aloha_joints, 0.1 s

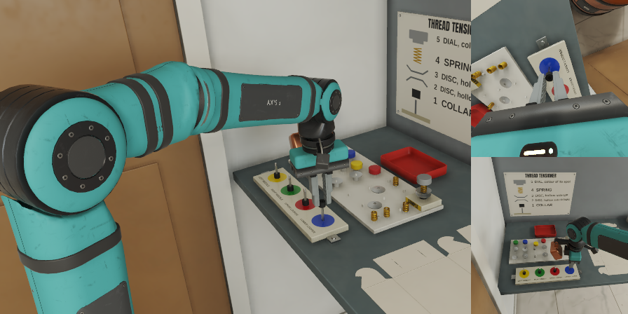R joints -33 0 109 0 70 -48, 547 320 71, 0 0 -100, -99 15 0, 15. Camera 163 -444 600, 24 87 -43, 94 -32 -14
[-0.582, 0.001, 1.906, 0.000, 1.229, -0.833, 0.14]

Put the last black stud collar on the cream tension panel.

[-0.580, 0.000, 1.913, -0.001, 1.222, -0.835, 0.08]
